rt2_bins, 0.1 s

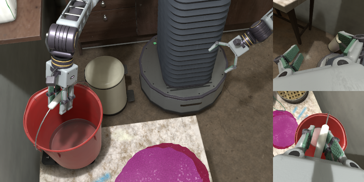R 771 -629 1143, 37 -24 -90, -64 -77 -6, 35. L 423 32 791, 18 -80 -57, -76 -48 43, 112. Camera 1363 -426 2075, -54 4 -84, 13 99 -3

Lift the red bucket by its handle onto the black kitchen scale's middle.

0 130 131 127 118 134 128 174 128 128 128 128 128 128 0
